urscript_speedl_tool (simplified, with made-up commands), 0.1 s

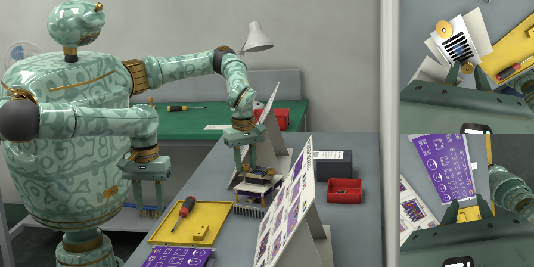R -171 580 1368, -1 100 0, -96 -1 27, 42. L 85 624 1713, 0 100 1, -95 0 -31, 35. Base. Camera 754, -2 29 96, 100 8 0

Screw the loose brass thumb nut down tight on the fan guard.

right: speedl(in_tool([0.000, 0.000, 0.000, 0.00, 0.00, 0.00]), a=5)
right: rq_move(157)
left: speedl(in_tool([-0.001, 0.011, 0.003, 0.03, 0.00, -2.23]), a=5)
left: rq_move(175)
set_base([0.000, 0.000, 0.00])
